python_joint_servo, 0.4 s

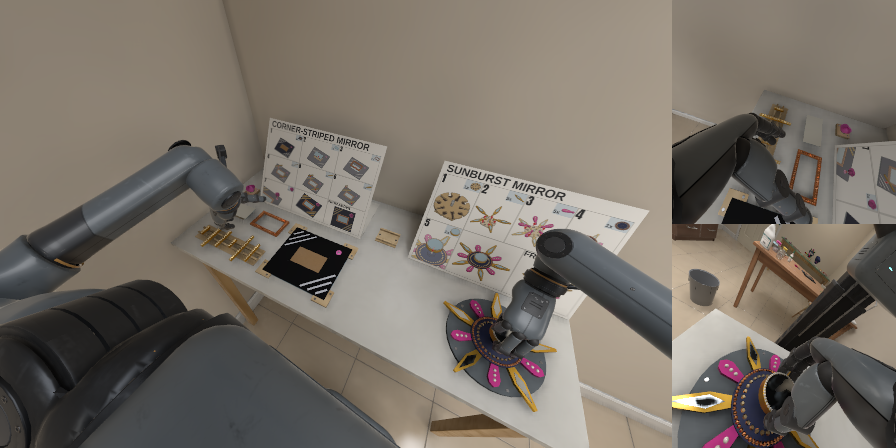R joints 54 54 -61 100 106 -104 -118, 455 -189 67, 0 1 -100, -100 10 0, 51, tips 16 7 124, 26 75 125, 6 75 124, -13 42 57. L joints -41 63 40 127 -135 88 -28, 375 509 164, 70 7 -71, 53 -72 45, 96, tips 17 13 122, 29 -106 123, 6 -107 125, -18 -107 121. Torso joints 638. Base. Camera 117 43 612, 57 36 -74, 54 -84 0
right.servo_j([0.951, 0.950, -1.069, 1.740, 1.849, -1.809, -2.065])
right.gripper.move(0.051)
right.move_thumb(0.016, 0.007, 0.124)
right.move_index(0.026, 0.075, 0.125)
right.move_middle(0.006, 0.075, 0.124)
right.move_ring(-0.013, 0.042, 0.057)
left.servo_j([-0.721, 1.101, 0.704, 2.224, -2.357, 1.534, -0.481])
left.gripper.move(0.096)
left.move_thumb(0.017, 0.013, 0.122)
left.move_index(0.029, -0.106, 0.123)
left.move_middle(0.006, -0.107, 0.125)
left.move_ring(-0.018, -0.107, 0.121)
torso.move(0.638)
base.move(0.000, 0.000, 0.000)

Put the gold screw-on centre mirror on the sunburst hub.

right.servo_j([0.940, 0.935, -1.079, 1.728, 1.830, -1.797, -2.072])
right.gripper.move(0.036)
right.move_thumb(0.018, 0.023, 0.123)
right.move_index(0.025, 0.065, 0.123)
right.move_middle(0.006, 0.068, 0.122)
right.move_ring(-0.013, 0.041, 0.058)
left.move_index(0.029, -0.106, 0.124)
